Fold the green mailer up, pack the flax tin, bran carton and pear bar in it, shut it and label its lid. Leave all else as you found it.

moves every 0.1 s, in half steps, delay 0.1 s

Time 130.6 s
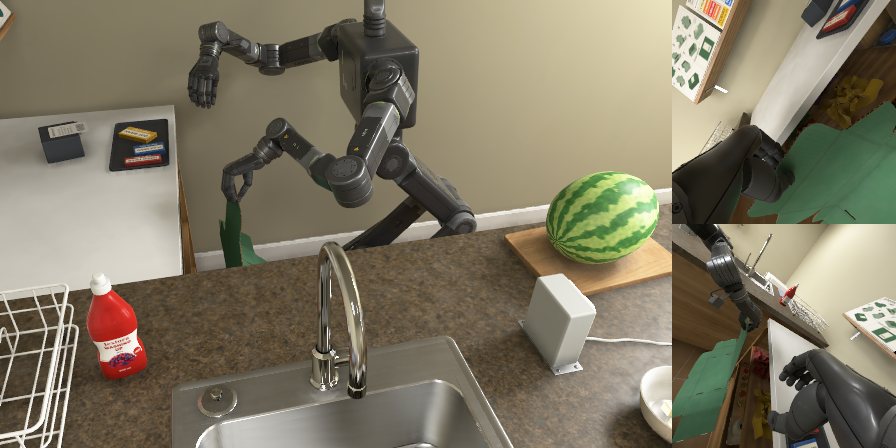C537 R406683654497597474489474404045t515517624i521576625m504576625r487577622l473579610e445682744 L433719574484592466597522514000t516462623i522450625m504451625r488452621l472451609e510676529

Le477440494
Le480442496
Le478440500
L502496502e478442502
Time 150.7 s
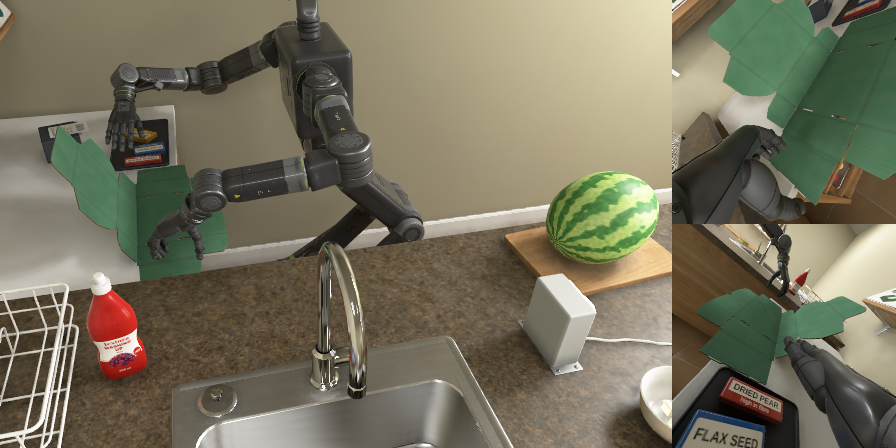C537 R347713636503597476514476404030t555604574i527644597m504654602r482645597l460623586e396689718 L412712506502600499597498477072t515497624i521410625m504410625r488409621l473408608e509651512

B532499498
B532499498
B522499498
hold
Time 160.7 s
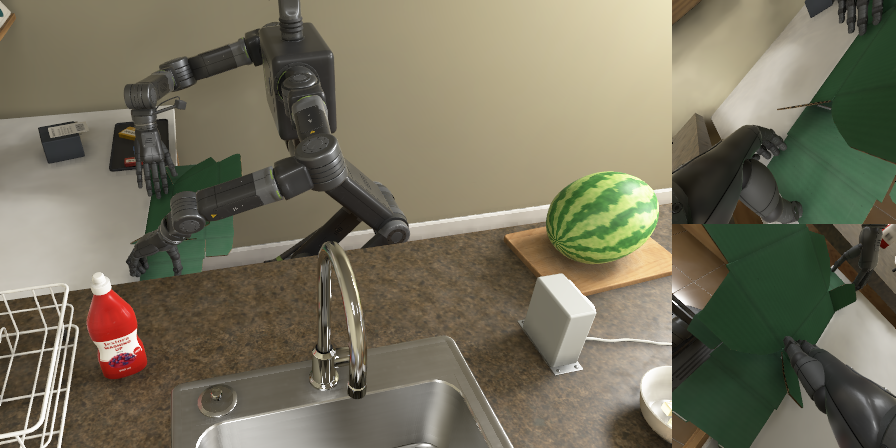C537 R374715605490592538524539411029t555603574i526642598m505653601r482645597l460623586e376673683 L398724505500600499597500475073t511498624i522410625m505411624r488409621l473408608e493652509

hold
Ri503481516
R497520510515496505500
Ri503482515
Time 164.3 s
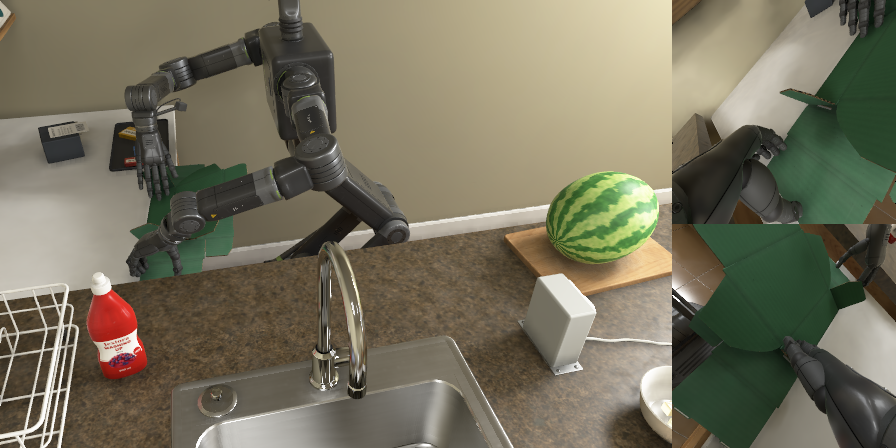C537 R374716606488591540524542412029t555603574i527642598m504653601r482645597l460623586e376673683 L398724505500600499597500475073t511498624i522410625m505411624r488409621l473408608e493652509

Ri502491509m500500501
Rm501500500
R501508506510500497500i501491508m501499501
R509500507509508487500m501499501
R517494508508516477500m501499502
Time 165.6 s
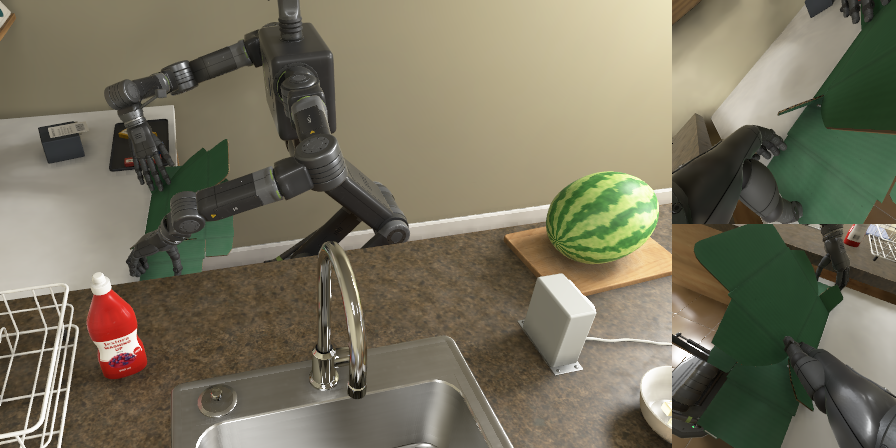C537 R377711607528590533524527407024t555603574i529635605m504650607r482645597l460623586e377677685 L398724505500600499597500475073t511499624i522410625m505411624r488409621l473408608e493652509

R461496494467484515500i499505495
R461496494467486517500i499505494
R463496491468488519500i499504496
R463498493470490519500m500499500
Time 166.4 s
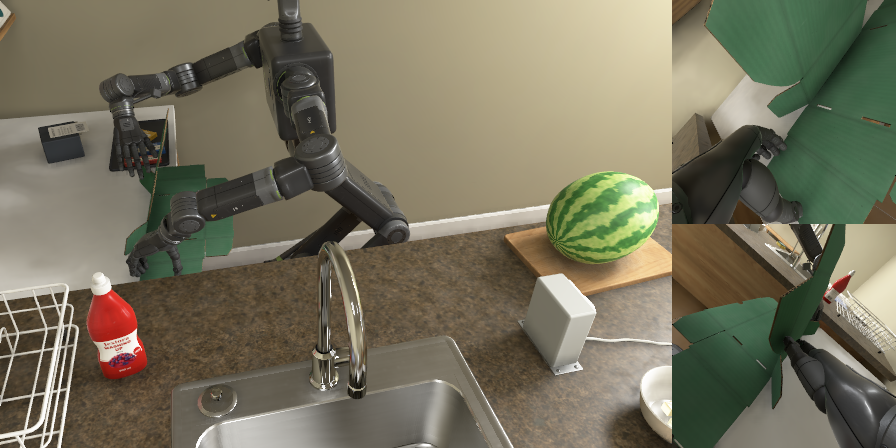C537 R362710604504600493538492408027t555604574i527644597m504648609r482645597l460623586e378683695 L398724505500600499597500475073t511499624i522410625m505411624r488409621l473408608e493652509

R452510525482512506500
R457508550496520496500
R466508570507526489500m500499500
R479504578513528487500
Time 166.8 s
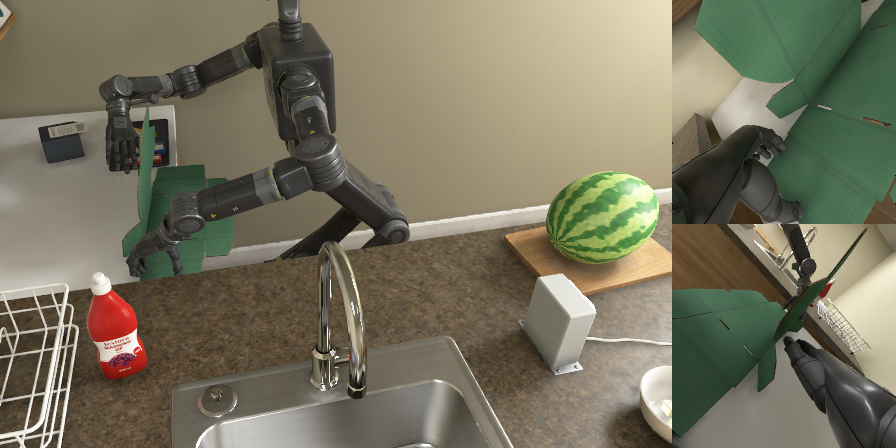C537 R353711607497598481532482407029t555604574i527644597m504651605r482645597l460623586e380687702 L398724505500600499597500475073t511499624i522410625m505411624r488409621l473408608e493652509

R498500581513528489500m500503496e507492576
R510498579514528495500
R518496579512528497500m500506493
R521496576512528499500
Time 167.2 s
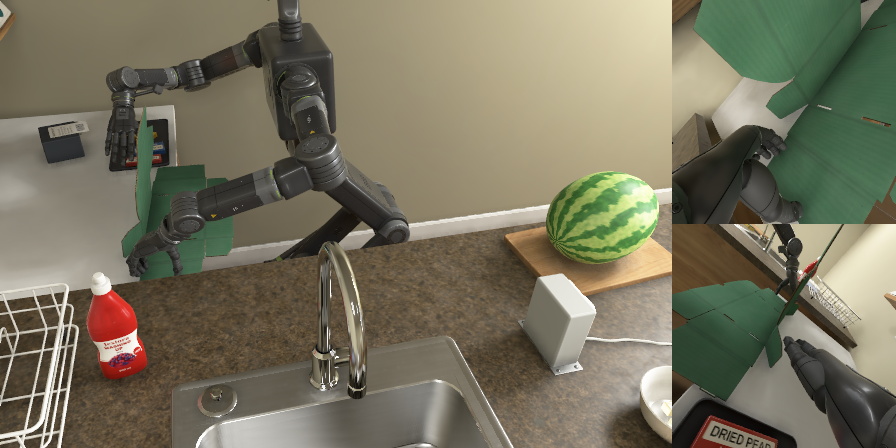C537 R352711624501599488513488402028t555604574i527644597m504649607r482645597l460623586e381686717 L398724505500600499597500476073t511499624i522410625m505411624r488409621l473408608e493652509

R523496576510528499500
R520498564510524499500m500499500
R510498537
Rm500503496
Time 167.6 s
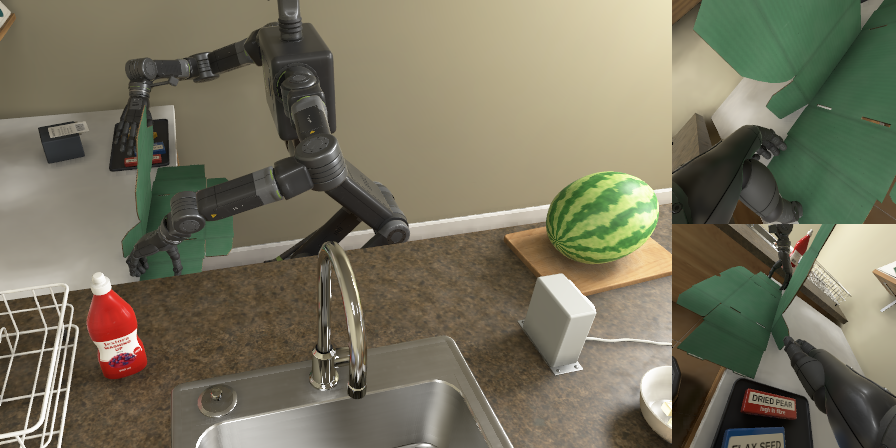C537 R356710639499600495494495400028t555604574i527644597m504650606r482645597l460623586e387685732 L398724505500600499597500476073t511499624i522410625m505411624r488409621l473408608e493652509

hold
Rm500506493
hold
hold
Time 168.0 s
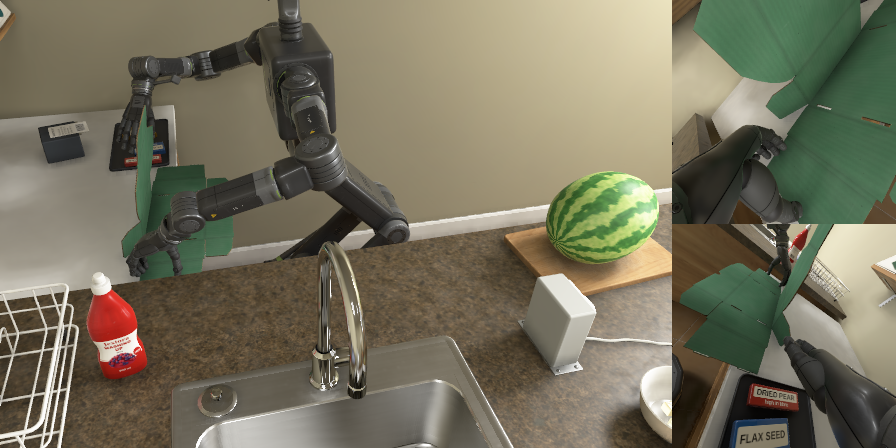C537 R357710641500600496492496400029t555604574i527644597m504650606r482645597l460623586e387684733 L398724505500600499597500476073t511499624i522410625m505411624r488409621l473408608e493652509

Rm500499500
R493504495
Rm500499500
Rm500506493
hold
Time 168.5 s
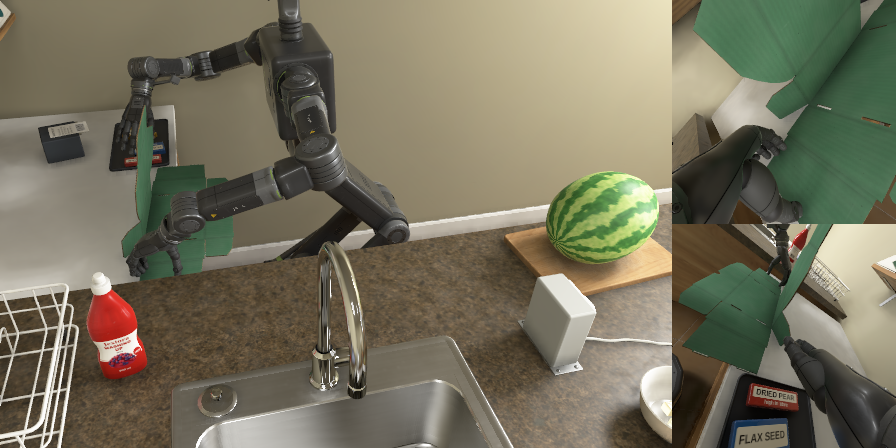C537 R356710640500600496492496400027t555604574i527644597m504647610r482645597l460623586e387684733 L398724505500600499597500476073t511499624i522410625m505411624r488409621l473408608e493652509

Rm500506493
hold
R504502498504502500500m500499500
R532506503516502498500
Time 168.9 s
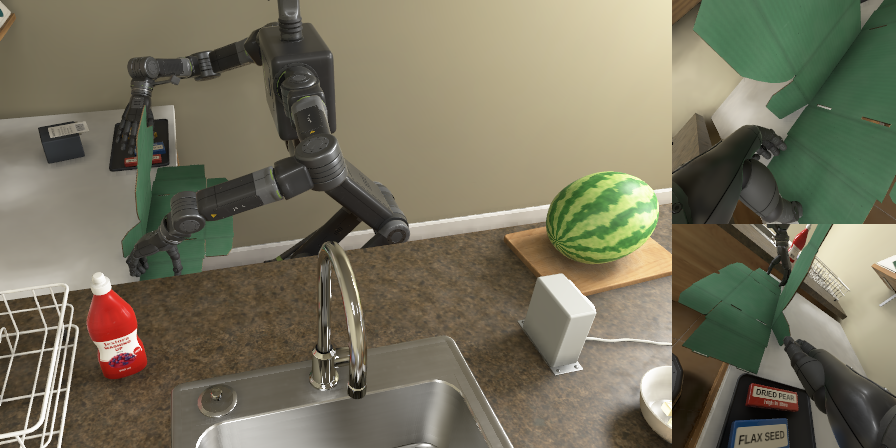C537 R356710640500600496493496400029t555604574i527644597m504651606r482645597l460623586e387684733 L398724505500600499597500476073t511499624i522410625m505411624r488409621l473408608e493652509

R565510508530504497500m500504495
R584514512536504497500
R583518508538504496500
R572530501538502496500
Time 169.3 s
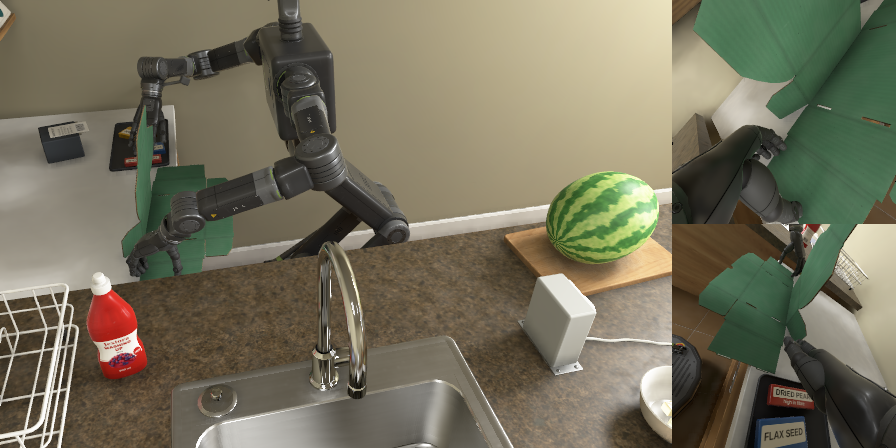C537 R367712643501599512490512401028t555603574i527644597m504650606r482645597l460623586e386683732 L398724505500600499597500476073t510499624i522410625m505411624r488409621l473408608e493652509

R558538492536502497500m500499500
R533538493
R512530495510500497500m500503496
R500526498 L506524499
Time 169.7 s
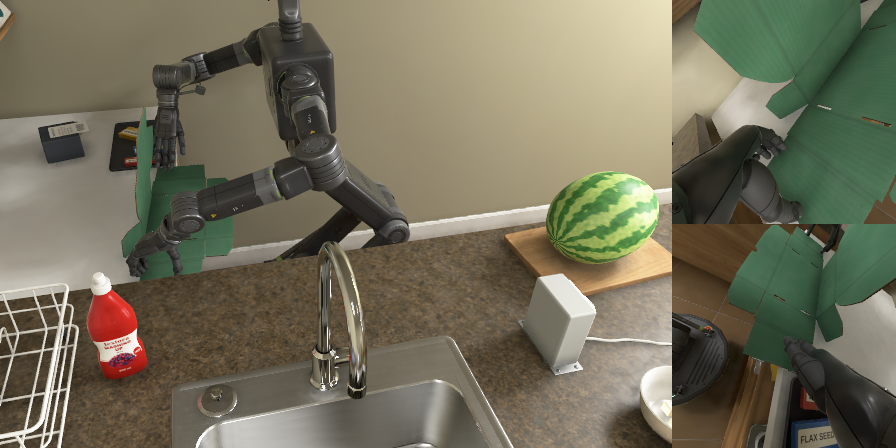C537 R379718643503594533489533406027t555603574i527644597m504648609r482645597l460623586e383684725 L398724505500600499597500476073t511499624i522410625m505411624r488409621l473408608e493652509

R494524497m500506493 L504520500
R479520494500496498500m500505493 L500520498499496494500
R463518489504494498500m499505493 L495520494499494494500
R446514483508492497500m497506492 L491520493501492494500
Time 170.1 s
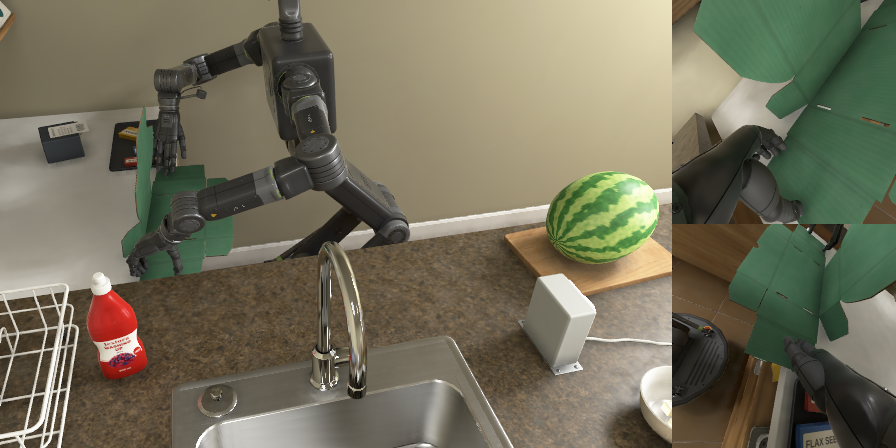C537 R379721643502595531490531406028t555603574i527644597m507649607r482645597l460623586e384685726 L398724505500600499597500476072t512498624i521410625m504411625r488409621l473408608e493652509

R442512481508492497500m498505492 L489520493501490494500
R446512483508492497500m498505492 L489520495499490494500
R458512486508494499500m499505491 L492520497499494494500
R475510490508496499500m497504492 L494520497
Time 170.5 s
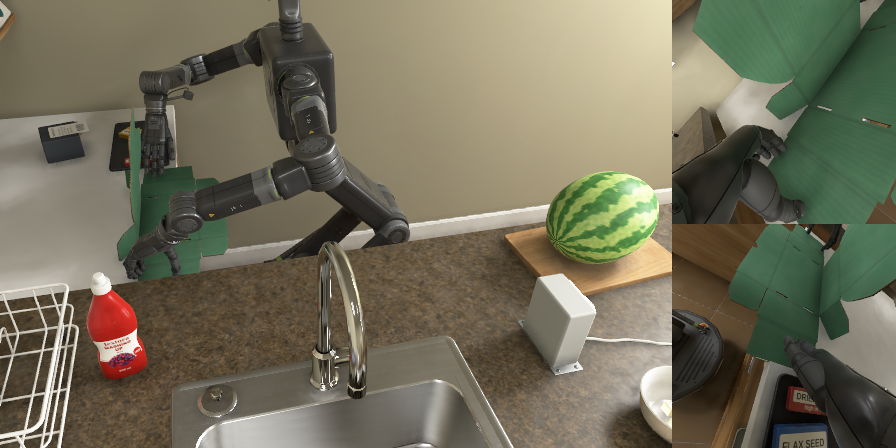C537 R369722641501595531495531405029t555603574i527644597m506652604r482645597l460623586e382684722 L397724503500600500598500482070t514498624i521413625m504414625r488409621l473408608e492652509

R485506495m496500497 L496520496499498494500
R492504499m496497501
Rm495499500
Rm495500501
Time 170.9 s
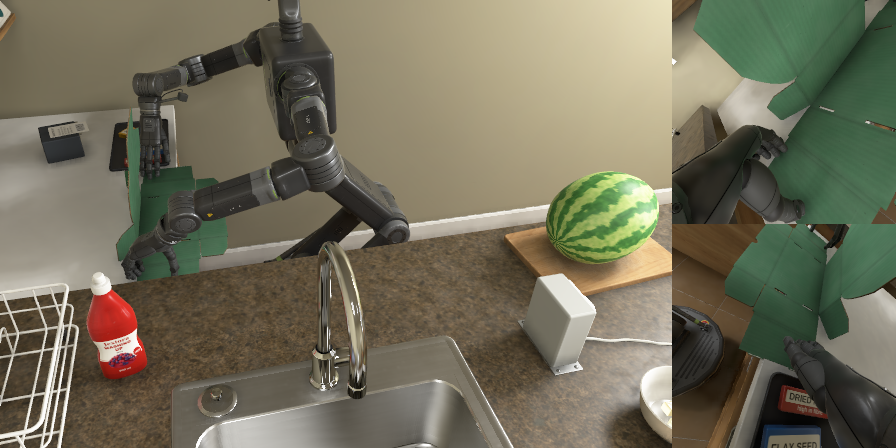C537 R366722640501595533497533406031t555603574i527644597m506655597r482645597l460623586e381684720 L396724503500600500599500483069t514498624i522414625m505413625r488409621l473408608e491652508

Rm495499502
Rm496498504
R486482499500498498500 L502522500
R472448499496494498500m497497505 L506526499
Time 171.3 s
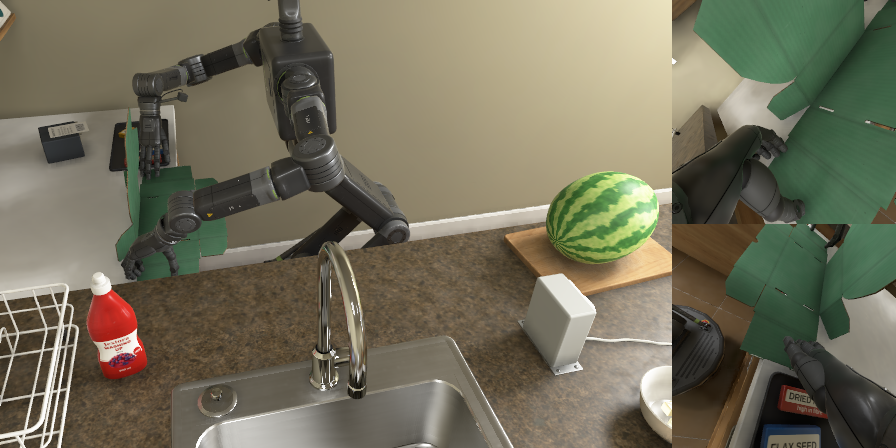C537 R366722640500594533497533406032t555603574i527644597m504656596r482645597l460623586e381684720 L396724503500600500599500484069t515498624i522414625m505413625r488409621l473408608e491652508

R449442497490488499500m499499503 L508526499
R431464497482480500500m502499502
R420492500478474498500m503499502
R416502500476472496500
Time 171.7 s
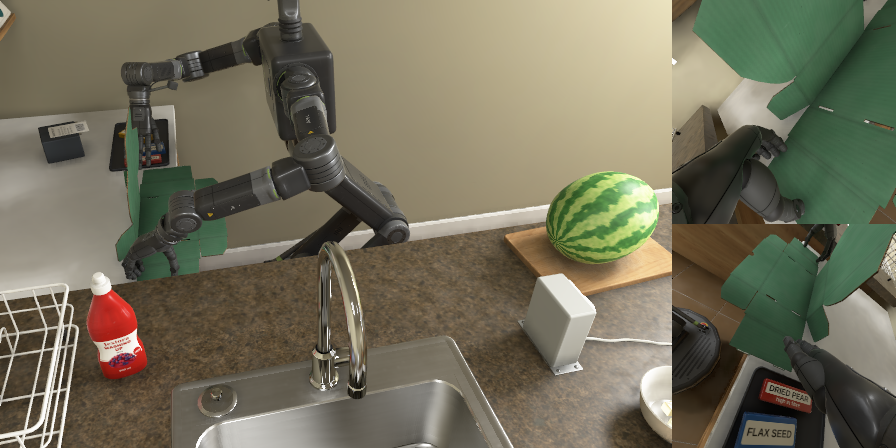C537 R358714639499596526505527404031t555603574i527644597m502654601r482645597l460623586e379680719 L396724503500600500599500484070t514497624i522413625m504412625r488409621l473408608e492652509

R424506483478474500500
R434510458484480504500
R442512439491484507500
R445514433493486507500
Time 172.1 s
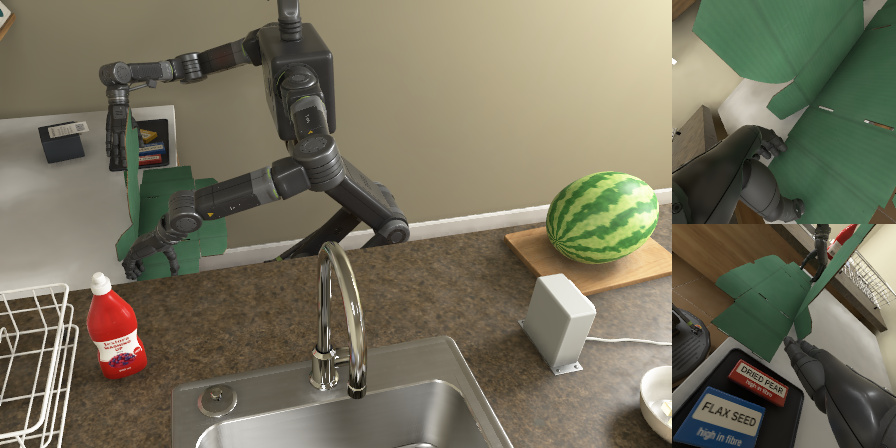C537 R343715636496599511522512403030t555603574i527644597m504653602r482645597l460623586e378680714 L396724503500600499599500484070t514497624i522413625m504412625r488409621l473408608e492652509

R449514433493486507500
R455514430491484509500
R481512429491482509500e498490442
R518512434489482511500
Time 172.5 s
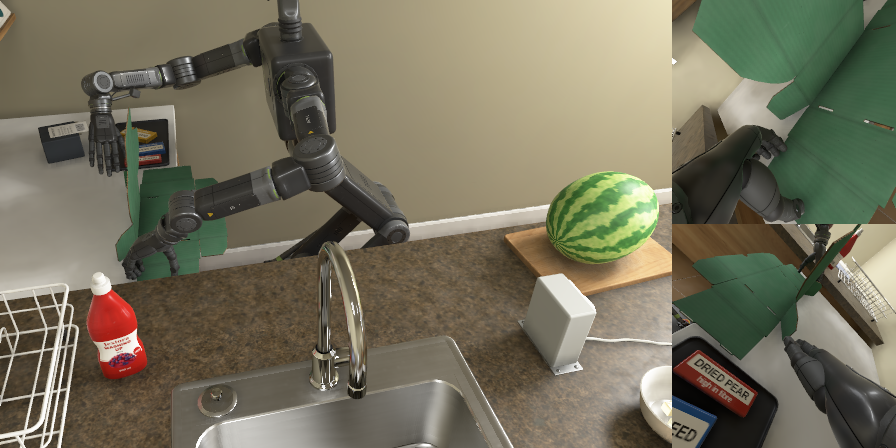C537 R333717623491599505531508405030t555603574i527644597m504653602r482645597l460623586e376678699 L396724503500600500599500484070t514497624i522413625m504412625r488409621l473408608e492652509

R545508462489490513500
R558508500492502517500
R557504527490514521500
R551504529488520525500
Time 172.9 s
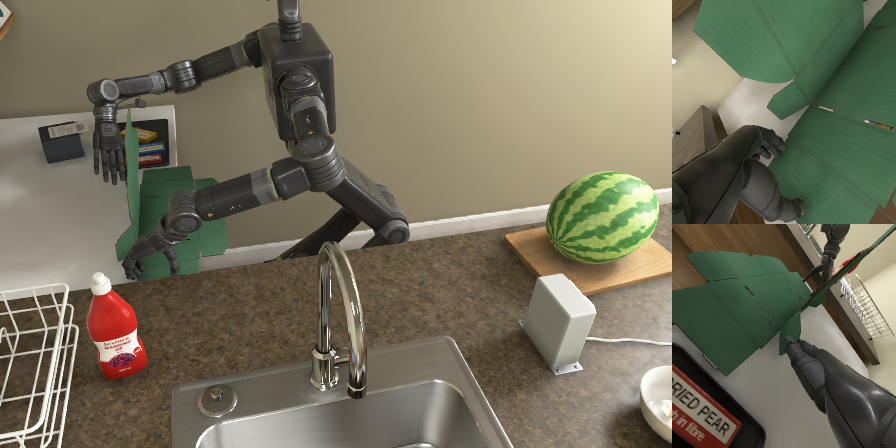C537 R340719615481598499537506407030t555603574i527644597m504653602r482645597l460623586e377682700 L396724503500600500599500484070t514497624i522413625m504412625r488409621l473408608e492652509

R546504524489524527500i500501499
R544502516489524527500i501501499
R541502512491524527500i501499500
R541504510491524529500i501498502
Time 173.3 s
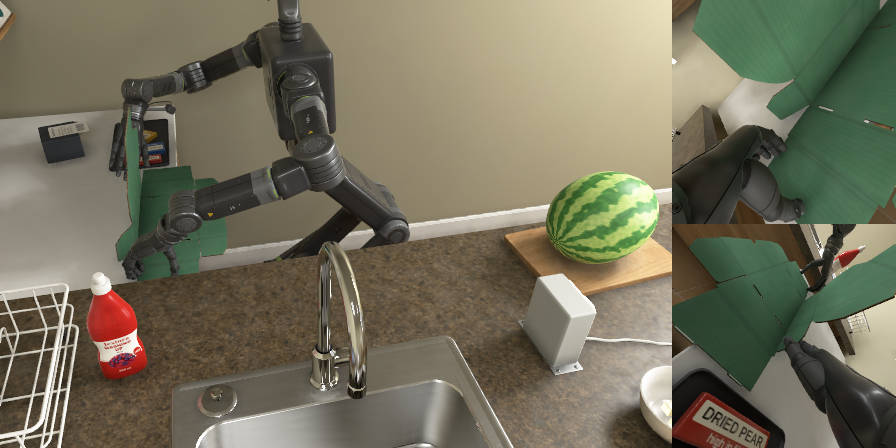C537 R349719620463593495521504402031t555603574i526645595m504653602r482645597l460623586e382688716 L396724503500600500599500484070t514497624i522413625m504412625r488409621l473408608e492652509

R543502508495526529500i501499500
R549500505499528528500
R554496499502528526500 L504526500
R562496492506524524500i500499501
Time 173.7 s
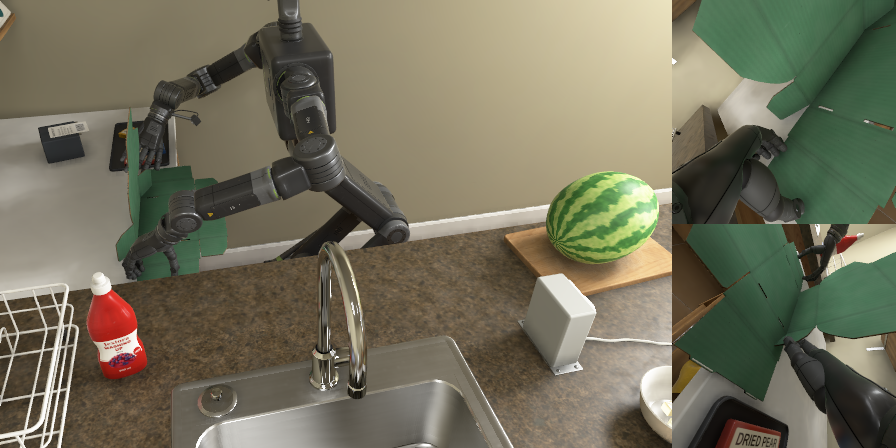C537 R357719622446584500503502400030t555603574i527643597m504653602r482645597l460623586e388695720 L396724503500600500599500484070t514497624i522413625m504412625r488409621l473408608e492652509

R567500484508514517500
R572508475507500509500
R567512463508496497500i501500500
R560512454509498485500
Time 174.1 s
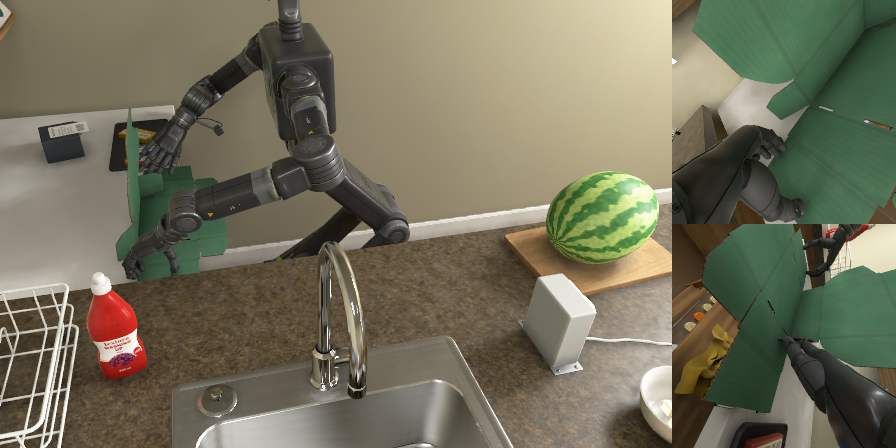C537 R370719620436576508492504400029t555603574i526641599m504653602r482645597l460623586e391701713 L396724503500600500599500484070t514497624i522413625m504412625r488409621l473408608e492652509

R547508449507504473500
R534502453507510467500i500502499m502502497
R519498466505512473500m502502497
R506498483502506484500m502502497
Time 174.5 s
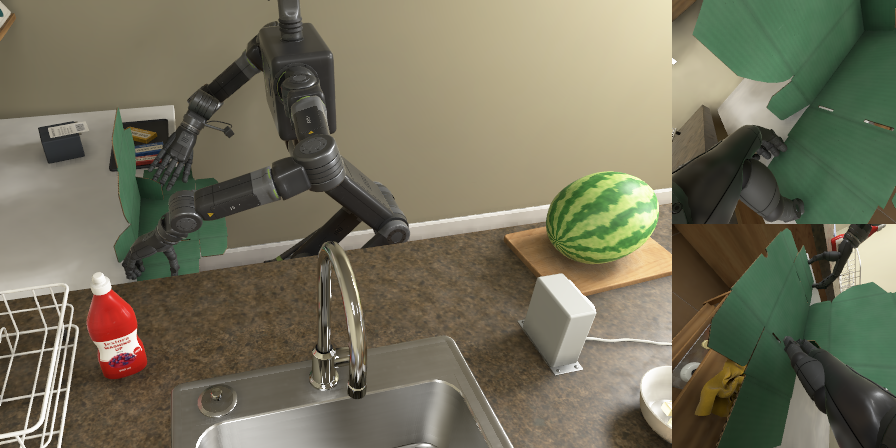C537 R381721611448584513491510401029t555603574i527643597m504652603r482645597l460623586e391704699 L396724503500600500599500484070t514497624i522413625m504412625r488409621l473408608e492652509

R500492522501502492500i500500499m501501499
R496480567499502494500i500501498e494490561
R496466587499506486500i500500499m499500500e493488575
R495460579496512474500m499501499e494488561
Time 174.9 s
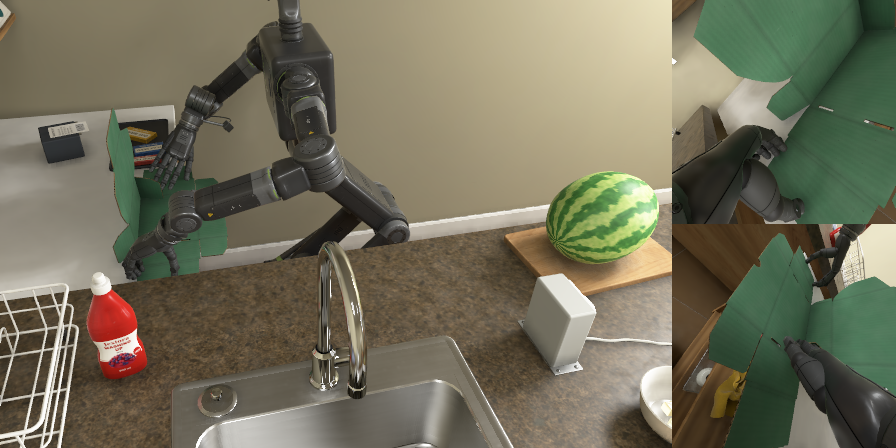C537 R383719615456588516488512401030t555603574i527644596m506653602r482645597l460623586e391704700 L396724503500600500599500484070t514497624i522413625m504412625r488409621l473408608e492652509

R495462557495514464500i500499501m499501500
R494464543496516460500m499500500
R495464535496518462500
R497466534496520462500e496488516
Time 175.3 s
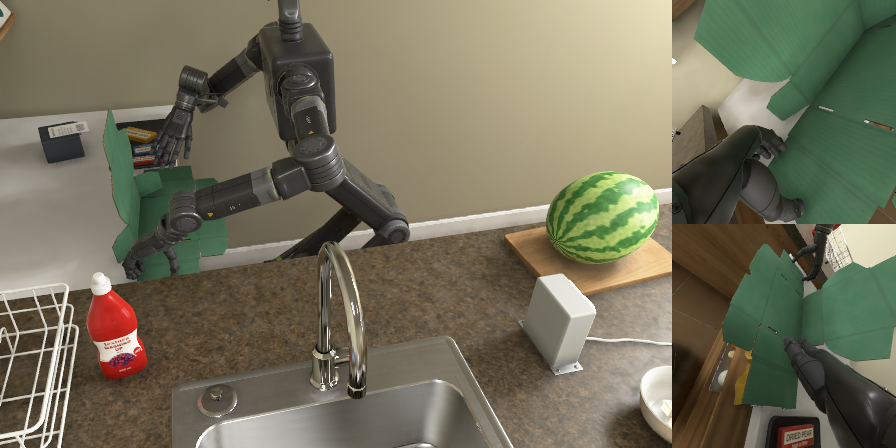C537 R383711628476596515483511402030t555603574i527643597m504654601r482645597l460623586e390702709 L396724503500600500599500484070t514497624i522413625m504412625r488409621l473408608e492652509

R499470534497524466500e491478527
R501472536497528472500e485468536
R505478536500534482500e482462540
R509484535503538490500e480454540
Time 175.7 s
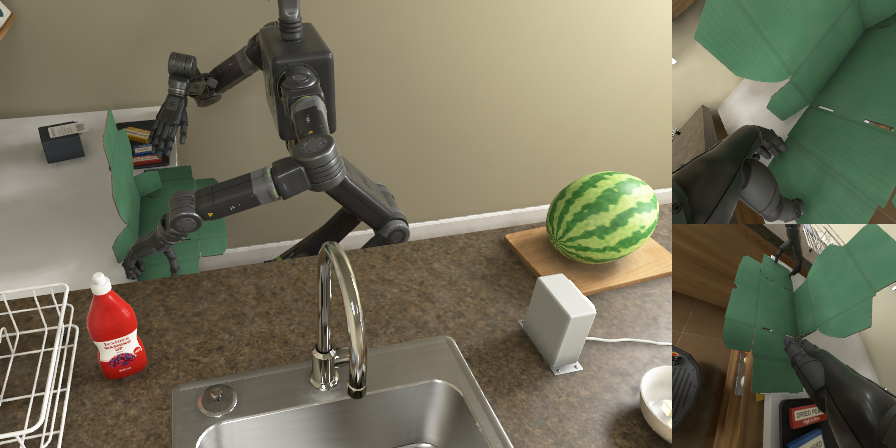C537 R385705635500599514470514406030t555603574i527643597m504653602r482645597l460623586e388698714 L396724503500600500599500484070t514497624i522413625m504412625r488409621l473408608e492652509

R508490523504530496500e485460530
R503496512502516498500e491478515
Re498494504
hold
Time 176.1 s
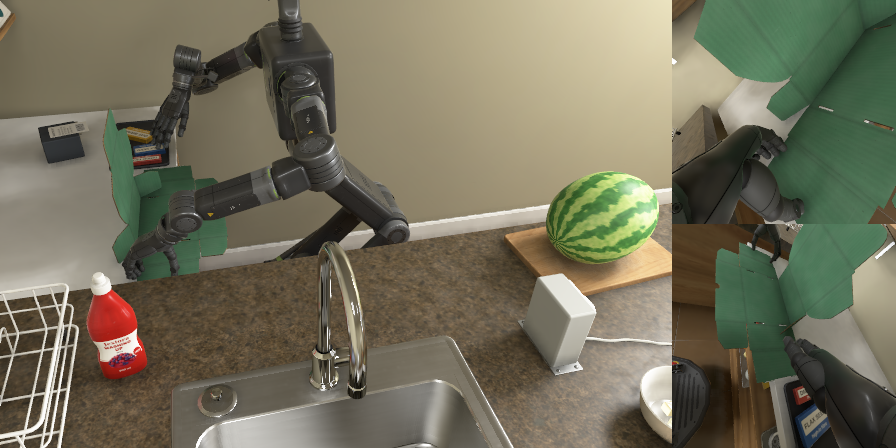C537 R387703640507599515453516413030t555603574i527643597m504653602r482645597l460623586e386691721 L396724503500600500599500484070t514497624i522413625m504412625r488409621l473408608e492652509

hold
L506512501t501495501i499499501m500505501r500506500l500505501
L510492503t502486500i499504500m500507500
L517458512t502476499i499510500m500511500
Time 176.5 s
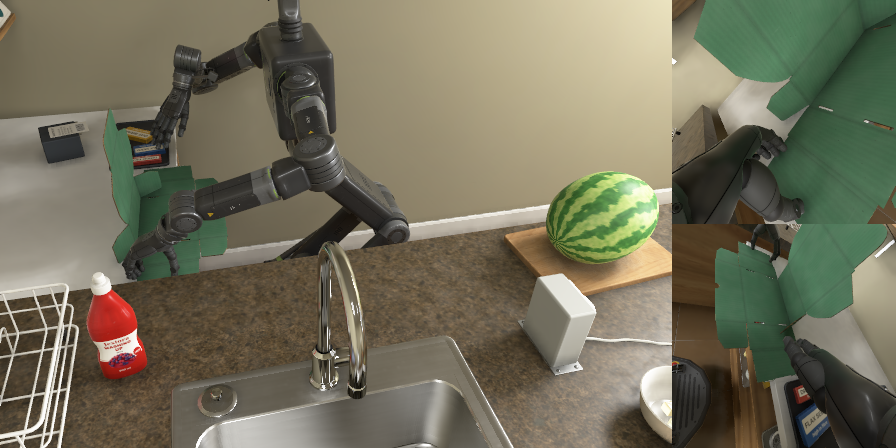C537 R387703640508599515453517413030t555603574i527643597m504653602r482645597l460623586e386691721 L397724503500600499599500484069t514496624i521412625m504411625r488410621l473409608e492652509

L522424522500504496500t502469495i500516499m500512499
R502498504500500500500 L526410540500516500500t499507500i500499500m500497500
L524430542500520500500
L515466527500514500500t499520502
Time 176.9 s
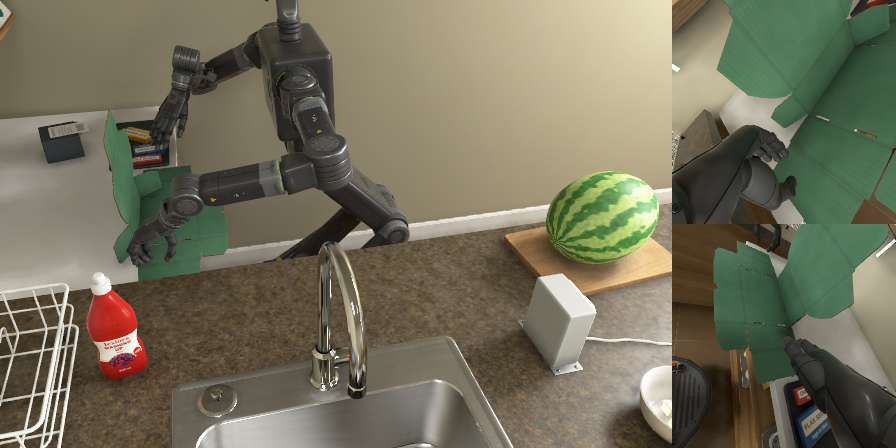C537 R387703639508599515453517413030t555603574i527643597m504653602r482645597l460623586e385691721 L400713507502600499598498480033t516471622i521424625m504422625r488415621l473413609e498651510

R498500500 L503490510
hold
hold
hold
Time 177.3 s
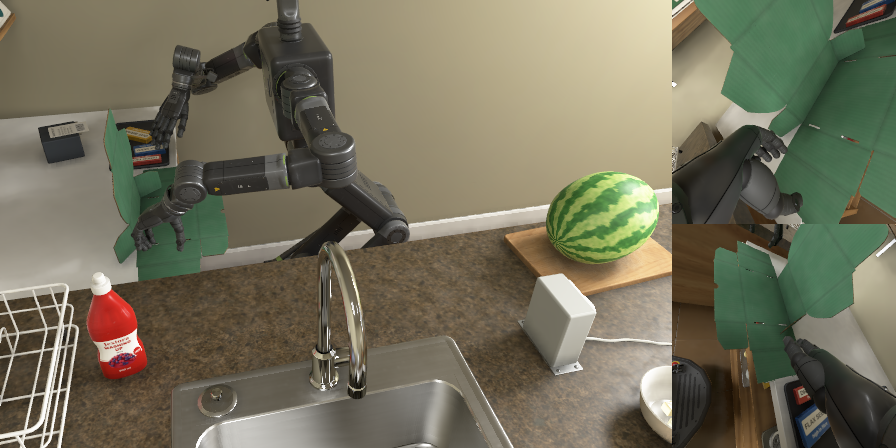C537 R387703639508599515453517413030t555603574i527643597m504653602r482645597l460623586e385691721 L402709510502600499597498474059t515490624i521416625m504416625r488415621l473413609e500651510

L501492506500502500500
L501486514500508500500
L509476527500518500500
L514470541500528502500
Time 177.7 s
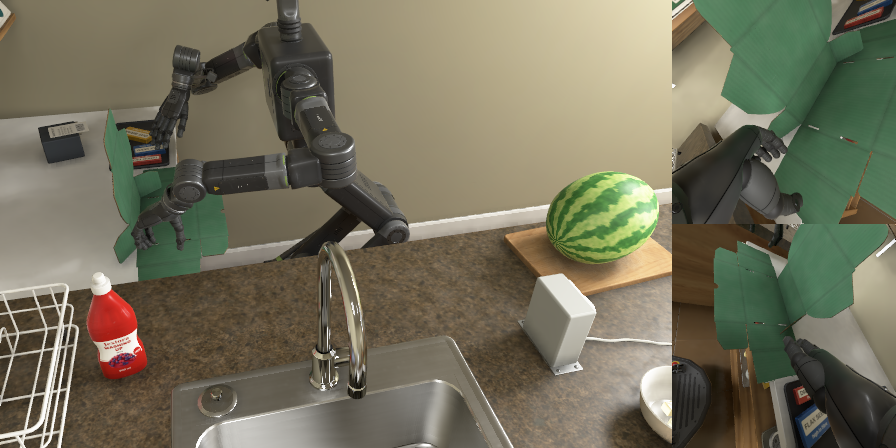C537 R387703639508599515453517413030t555603574i527643597m504653602r482645597l460623586e385691721 L402708511502600499596498472060t515490624i521416625m504416625r488415621l473413609e500651510

L517468553500536502500
L515468557500538502500
L508472562502538502500
L500476566502536500500
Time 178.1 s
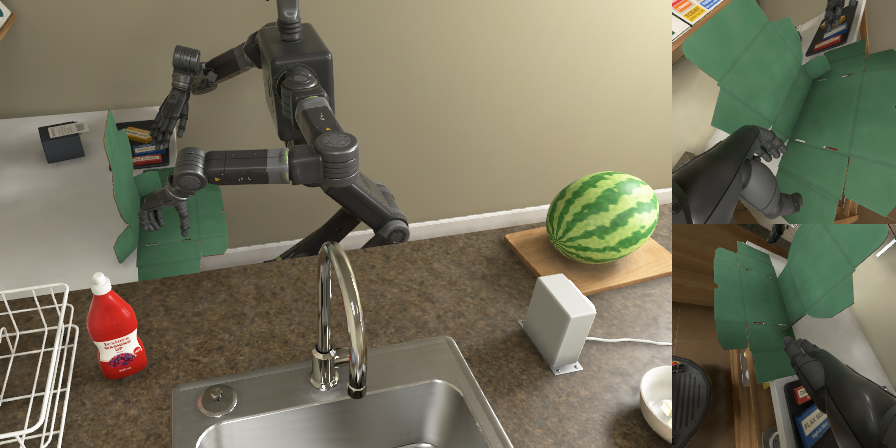C537 R387703639508599515453517413030t555603574i527643597m504653602r482645597l460623586e386691721 L405702520500600499588499452060t515490624i521416625m504416625r488415621l473413609e501650511

L491480575502536500500
L482484582500538500500
L476488587500538500500
L476490583500534500500
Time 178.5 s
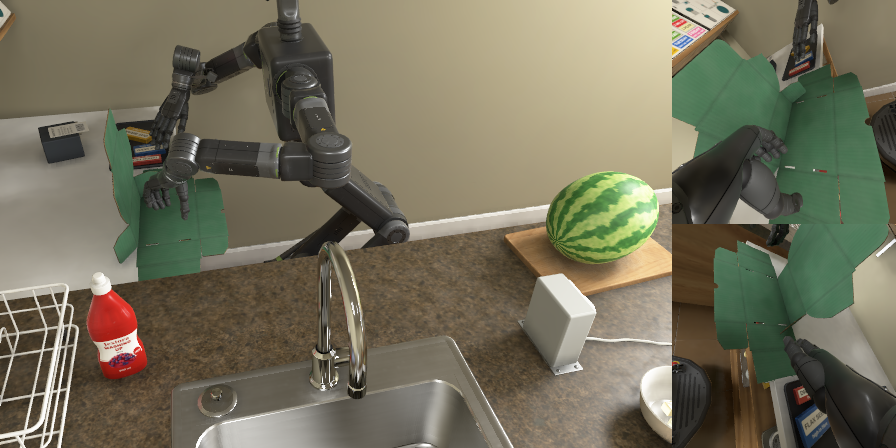C537 R387703639508599515453517413030t555603574i527643597m504653602r482645597l460623586e385691721 L404698533500600500573500432060t515490624i521416625m504416625r488415621l473413609e496650509

L483492556500522500500
hold
hold
hold
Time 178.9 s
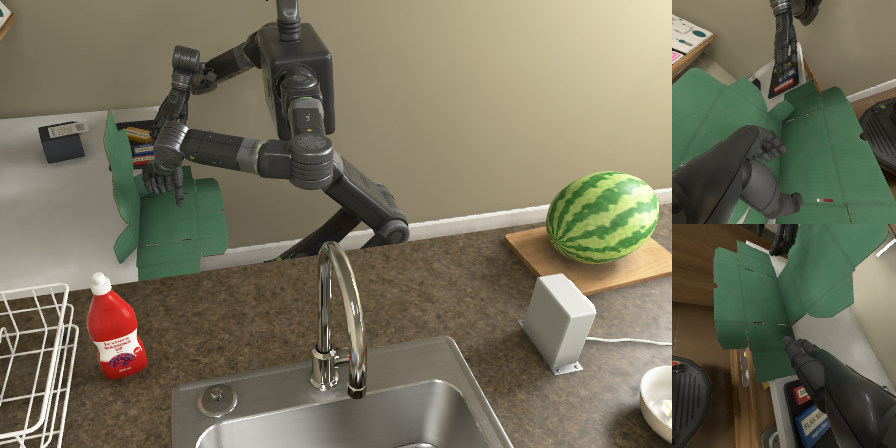C537 R387703639508599515453517413030t555603574i527643597m504653602r482645597l460623586e385691720 L400697545500600499561500421060t515490624i521416625m504416625r488415621l473413609e488650508

hold
hold
hold
L498498504
hold
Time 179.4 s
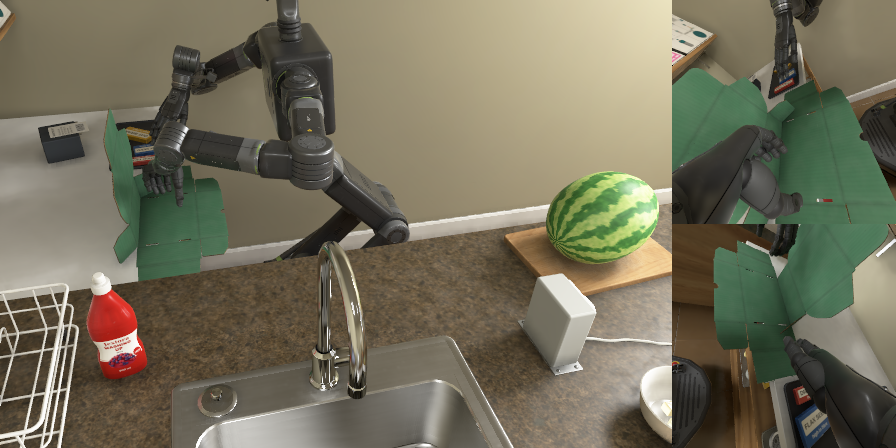C537 R387703639508599515453517413030t555603574i527643597m504653602r482645597l460623586e385691721 L401697544500600500561500421060t515490624i521416625m504416625r488415621l473413609e488651508

hold
hold
B498502500
B491507500
L502498502 B482516500
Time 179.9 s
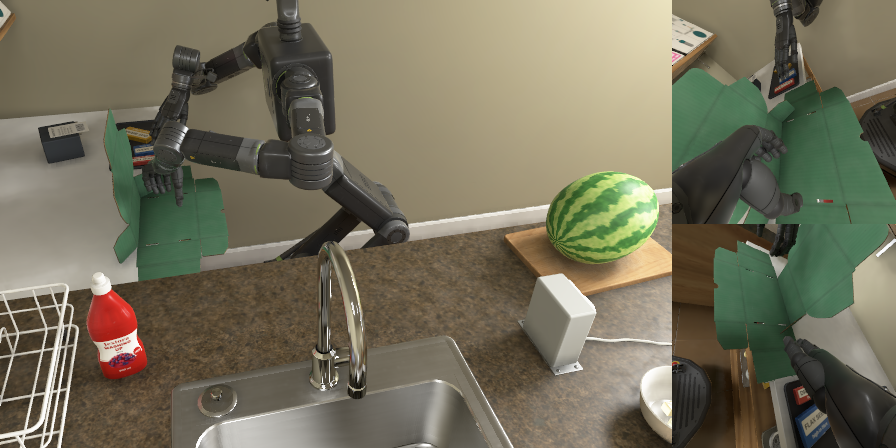C537 R387703639508599515453517413030t555603574i527643597m504653602r482645597l460623586e386691720 L400697545500600500561500421060t515490624i521416625m504416625r488415621l473413609e488651508

B473524501
B466531501
B459536501
B455540501
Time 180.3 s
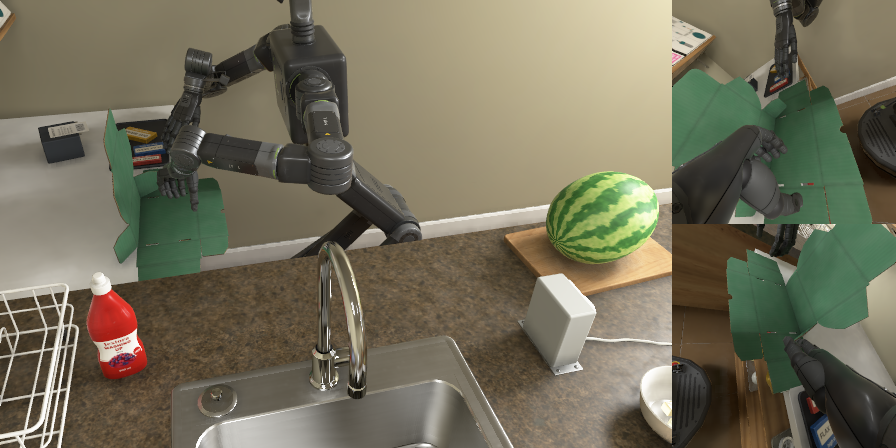C537 R400703633508599515453517413030t555603574i527643597m504653602r482645597l460623586e398691713 L413697538500600499561500421060t515490624i521416625m504416625r488415621l473413609e502650501

B452542501
B452542501
B454541501
B456539501
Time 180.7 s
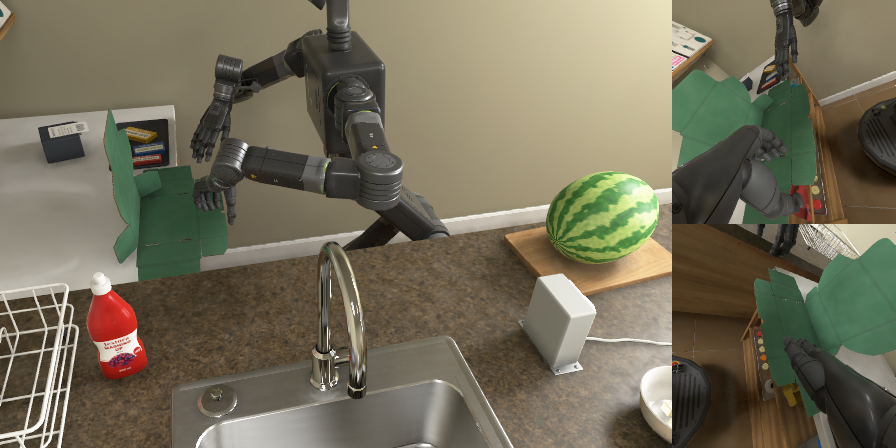C537 R424703619508599515453517413030t555603574i527643597m504653602r482645597l460623586e422691701 L438697525500600500561500421060t515490624i521416625m504416625r488415621l473413609e525651489

B462534500
B468529500
B476521500
B485513501
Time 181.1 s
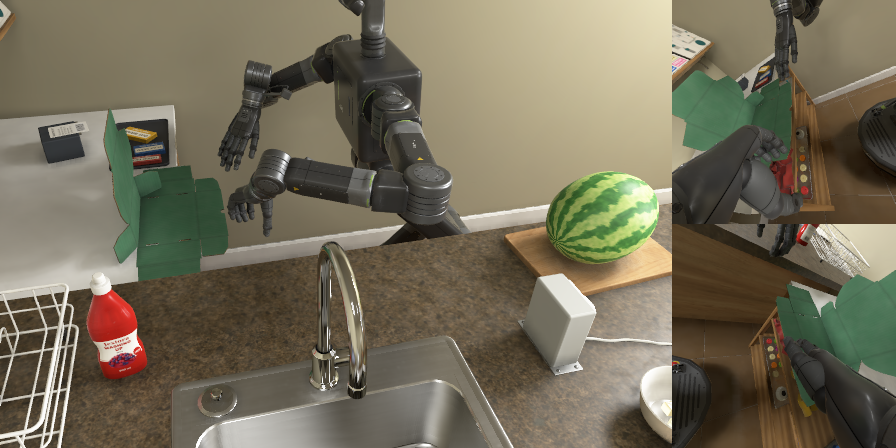C537 R444703609508599515453517413030t555603574i527643597m504653602r482645597l460623586e442691690 L458697514499600500561500421060t515490624i521416625m504416625r488415621l473413609e545651478

hold
hold
hold
hold
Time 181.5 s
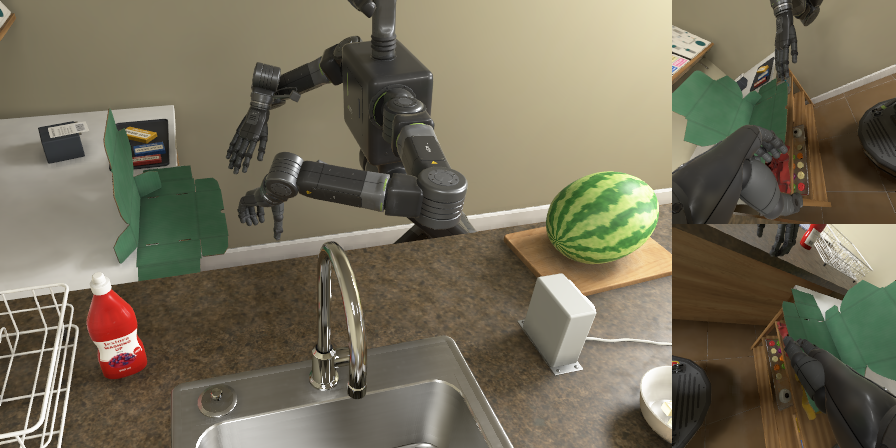C537 R448703607508599515454517413030t555603574i527643597m504653602r482645597l460623586e446691688 L462697512500600500561500421060t515490624i521416625m504416625r488415621l473413609e550651476

hold
hold
hold
hold
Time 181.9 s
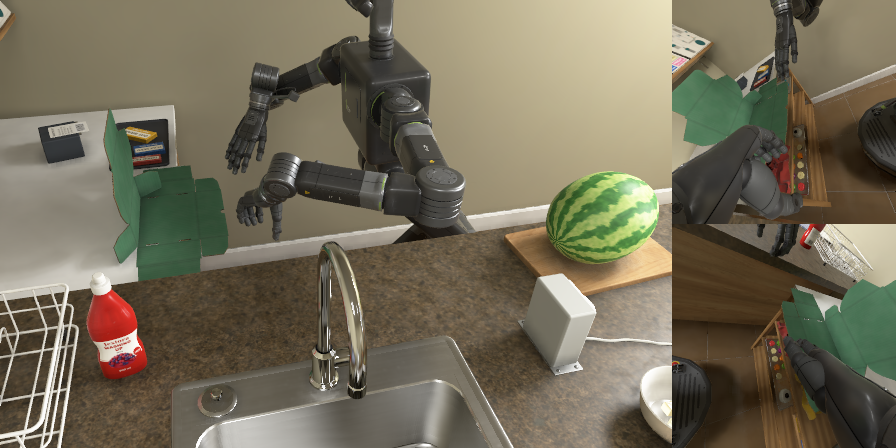C537 R448703606508599515454517413030t555603574i527643597m504653602r482645597l460623586e446691687 L462697512500600500562500421060t515490624i521416625m504416625r488415621l473413609e550651476

R500500502500502500500 L493498507
R505508491500510500500e495494494 L460500522500504500500
R510518481500518500500e491492489 L423504539500508500500
R512526475498522500500e494500480 L399508554500510500500
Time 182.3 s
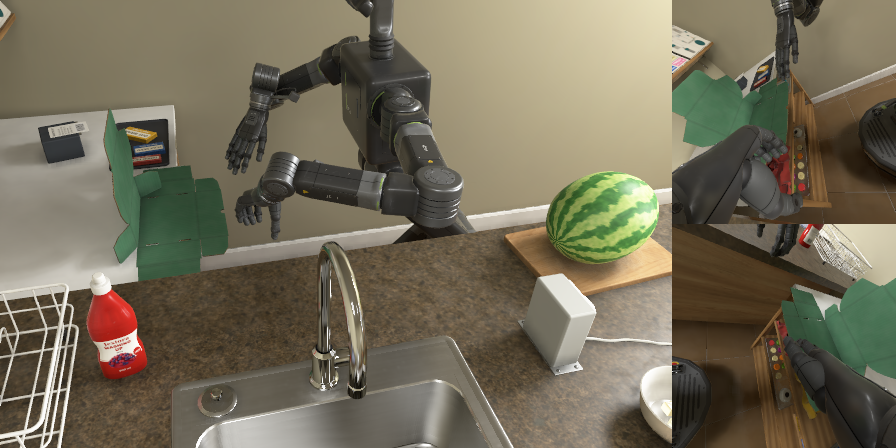C537 R449704606508598515452517414030t555603574i527643597m504653602r482645597l460623586e446691687 L460697513500600500561500421060t515490624i521416625m504416625r488415621l473413609e547651476

R512528475498524500500 L393508556500510500500
R514526475498524500500 L395506556500510500500
R516526474500524500500 L397504556500510500500
R516526474500524500500e499508468 L399506556498510502500
